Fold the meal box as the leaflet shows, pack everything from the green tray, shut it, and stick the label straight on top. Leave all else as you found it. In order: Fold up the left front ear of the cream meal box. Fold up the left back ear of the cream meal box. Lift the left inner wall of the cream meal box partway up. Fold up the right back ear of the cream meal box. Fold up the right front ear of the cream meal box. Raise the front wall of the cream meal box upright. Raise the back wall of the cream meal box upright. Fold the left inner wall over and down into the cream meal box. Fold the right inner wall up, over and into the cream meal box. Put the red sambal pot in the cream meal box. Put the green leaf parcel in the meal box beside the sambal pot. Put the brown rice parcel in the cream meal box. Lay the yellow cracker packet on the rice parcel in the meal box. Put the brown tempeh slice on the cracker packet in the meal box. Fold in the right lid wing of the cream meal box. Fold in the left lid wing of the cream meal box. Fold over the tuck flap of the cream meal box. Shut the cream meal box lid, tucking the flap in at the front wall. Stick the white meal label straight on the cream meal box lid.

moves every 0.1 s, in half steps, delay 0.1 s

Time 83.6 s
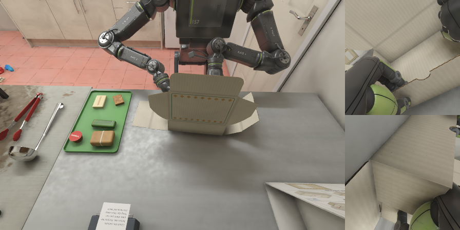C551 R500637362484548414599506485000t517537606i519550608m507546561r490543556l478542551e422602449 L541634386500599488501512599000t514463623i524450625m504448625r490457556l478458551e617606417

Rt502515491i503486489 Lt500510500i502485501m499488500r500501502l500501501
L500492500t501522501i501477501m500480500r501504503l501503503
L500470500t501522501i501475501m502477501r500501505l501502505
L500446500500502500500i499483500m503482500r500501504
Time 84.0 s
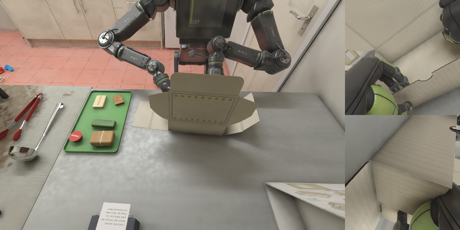C551 R500637362484549414599506485000t517537606i519550608m507546561r490543556l478542551e422602449 L542633387500599488501512599031t514478624i525431626m503432625r490459558l478461553e616605416

L503432498500506500500t501506500r500499505l500500502e499466478
L509432496500512500500i499497500l500500502e511460481
L521448489500526500500r500500503
L529464483500542500500r500500502l501500502
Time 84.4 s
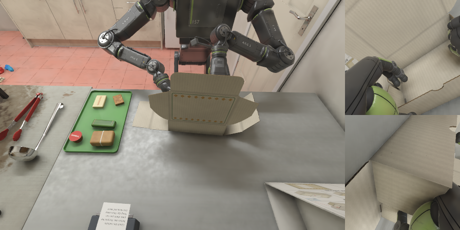C551 R500637362484549414599506485000t517537606i519550608m507546561r490543556l478542551e422602449 L543619386499599487508513599054t515488624i524419626m506418625r490459564l478461557e620598413

L535474480500548500500
L537474479500550500500r500501501l500500502
L537476479500550500500r500501501l500500502
L535476480498550501500
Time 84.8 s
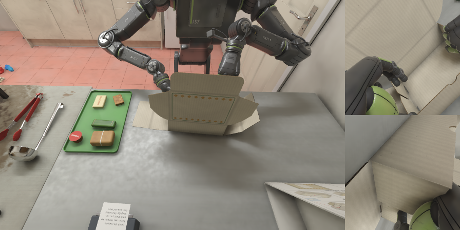C551 R500637362484549414599506485000t517537606i519550608m507546561r490543556l478542551e422602449 L550613382495599489542512590055t515488624i524418626m506418625r490459565l479461559e637591419

L534476482498550501500
L534476479500550500500
L534476479500552500500
L534478482500550500500
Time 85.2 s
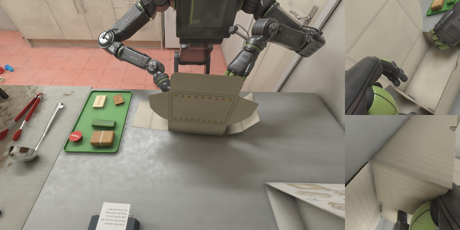C551 R500637362484549414599506485000t517537606i519550608m507546561r490543556l478542551e422602449 L557609378491599491569513572055t515488624i524418626m506418625r490460566l479461560e646587424

L534478482498550501500
L538480481500550503500
L557488476498550504500
L576498474499548506500
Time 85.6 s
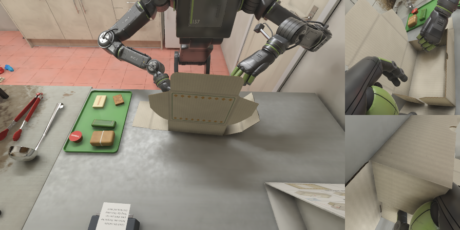C551 R500637362484549414599506485000t517537606i519550608m507546561r490543556l478542551e422602449 L564604374487599494590514542055t515488624i524418626m506418625r490460566l479461560e650583427

L592508472499546508500
L599514472499542511500
L601522473499538511500
L596530474497536512500e494504495
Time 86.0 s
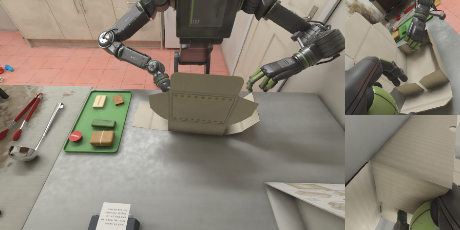C551 R500637362484549414599506485000t517537606i519550608m507546561r490543556l478542551e422602449 L586606368478598499597522507055t515488624i524418626m506418625r490460566l479461560e652585430

L575554480498522517500e494514499
L551578488500508520500e494532509
L518588497502502516500e490540510
L486582498502500509500e486538505
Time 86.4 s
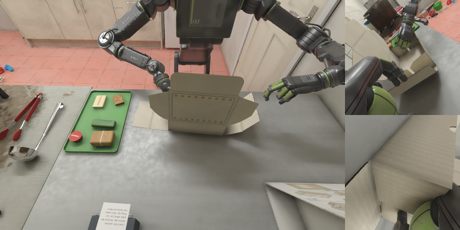C551 R500637362484549414599506485000t517537606i519550608m507546561r490543556l478542551e422602449 L600616365467594502594533494055t515488624i524418626m506418625r490460566l479461560e651588431

L453556501500500503500e486530501
L431530505499500498500e486520495
L425510507498500494500
L428502508500500490500
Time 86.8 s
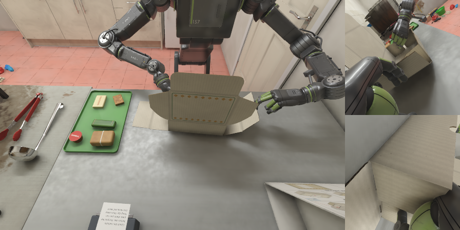C551 R500637362484549414599506485000t517537606i519550608m507546561r490543556l478542551e422602449 L590629366463593502593537494055t515488624i524418626m506418625r490460566l479461560e648595431

L432488507499500483500
L435472504499500476500
L436464506498498471500
L435464507497500470500m501500501
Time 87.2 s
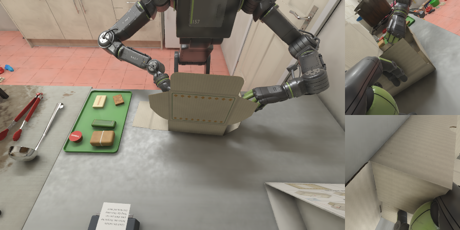C551 R500637362484549414599506485000t517537606i519550608m507546561r490543556l478542551e422602449 L578627367474597502596526494054t515488624i524418626m506418625r490460566l479461560e645593427

L434468505497500470500
L434476505499500473500
L438488505499500483500m500499500
L445498504498500491500e469492476
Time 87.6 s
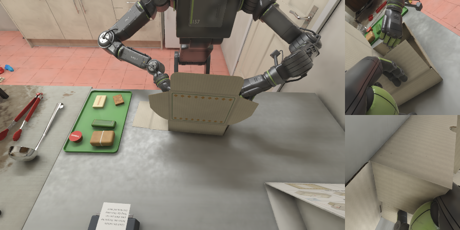C551 R500637362484549414599506485000t517537606i519550608m507546561r490543556l478542551e422602449 L565621369496600500600504493054t515488624i524418626m507419626r490460566l479461560e638587418

L467502503500500497500e483496488
Li500497500e495498496
hold
Li500496500
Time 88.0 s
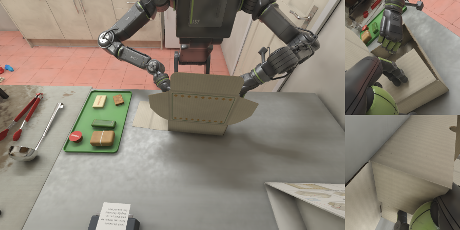C551 R500637362484549414599506485000t517537606i519550608m507546561r490543556l478542551e422602449 L557620369500600500600500494054t515488624i524420625m507418626r490460566l479461560e634586415

L500502500t500494500i500505500m500506500
L499508498500500503500t500488500i500512500m500512500
L499516498499500506500t500488500i500512500m500513500
L500520500500500507500t500489500i500512500m500513500
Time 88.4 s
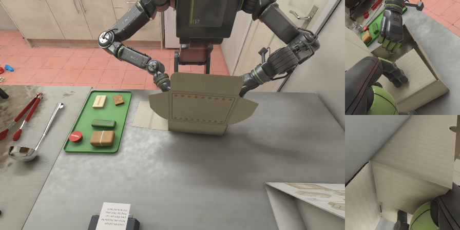C551 R500637362484549414599506485000t517537606i519550608m507546561r490543556l478542551e422602449 L557621369499600500600501493043t515483624i524425626m507424626r490460566l479461560e634587415

L498522501502500506500t500491500i500505500m500506500
L498524501501500504500t500497500i500505500m500505500
L498526501501502504500t500496500i500502500m500502500
L498526501501502504500t500495498i500503499m500504499l500500499
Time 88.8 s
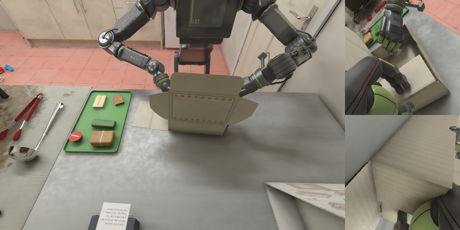C551 R500637362484549414599506485000t517537606i519550608m507546561r490543556l478542551e422602449 L556625369493600500600507493019t515471625i524437625m506437625r490460566l479461560e634591417

L498526501501502504500t501485496i499507498m500506498r500500497l501500497
R495514494 L501528502t500499500i500499500m500498502r500500501l501500500
R497512492501500502500 L501534502503500500500t500497500i500500501m500498502r500500501
R497510492 L501540502503502500500t500494499i500501500m500499502r500499499l500499500
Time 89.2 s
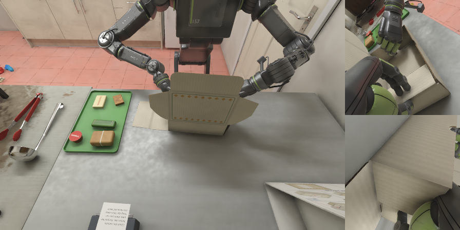C551 R500637362484549414599506485000t517537606i520550608m507546561r490543556l478542551e422601448 L555627370489599499599511492015t515469624i523439624m506440623r490460565l479461559e635592418

R497508490 L501548502r500500497l500500498
L501556502503502498500m500498502r500500497
L501556502503502498500r500500497l500500498
R496508495501502502500 L502520499t500504501i500498501m500499501r500500502l500500502
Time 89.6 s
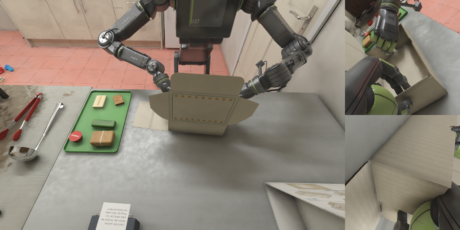C551 R500637362485549414599506486000t517537606i520550608m507546561r490543556l478542551e422601448 L555634370488599501599512491012t515465623i524438625m506438624r490460563l479461557e634596419

Lt500505501m500499501r500500502l500500502
Lt500505501m500499501
Lt500502501r500500503l500500501
R500498500500500500500 L500498500500500500500
